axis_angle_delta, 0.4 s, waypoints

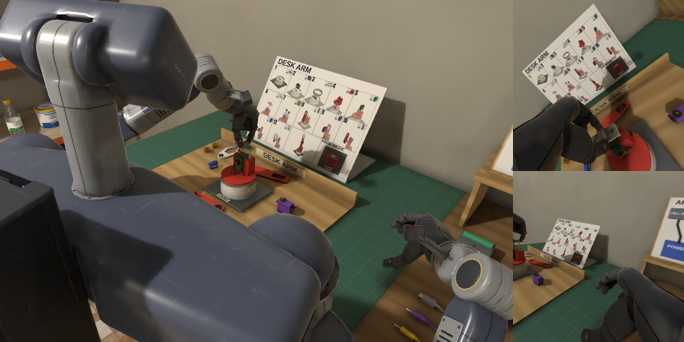R 382 -329 150, 29 53 -80, 94 -3 33, 68, tips 15 5 124, 24 89 125, 6 88 125, -10 40 66, -22 39 59. L 583 97 164, -2 0 -100, -96 29 1, 6, tips 15 -33 125, 16 -63 125, 7 -45 62, -10 -43 56, -22 -42 51. Base. Camera -221 -310 657, 76 35 -55, 43 -90 3

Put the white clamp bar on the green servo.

right position: 0.0 0.0 0.0; gripper: 6.8; thumb: 0.0 0.0 0.0; index: 0.0 0.0 0.0; middle: 0.0 0.0 0.0; ring: 0.0 0.0 0.0; little: 0.0 0.0 -0.1
left position: -0.2 -0.1 -1.0; rotation: -0.38 -0.91 0.19 1.7; gripper: 0.0; thumb: 0.1 -1.1 -0.3; index: 0.1 1.2 -0.4; middle: 0.0 0.0 0.0; ring: 0.0 0.1 0.0; little: 0.0 0.0 0.0
base: 0.0 0.0 0.0
